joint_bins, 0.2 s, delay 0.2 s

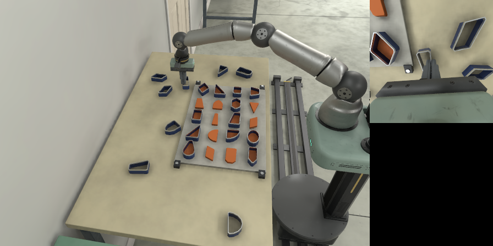R joints 27 67 33 45 -32 74 -97, 726 -188 35, 0 0 -100, 100 6 0, 1. Torso joints 507. Base. Camera 441 1004 915, 17 -70 -69, -98 -19 -5

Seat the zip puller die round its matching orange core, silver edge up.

133 109 133 161 129 118 145 1 128 128 128 128
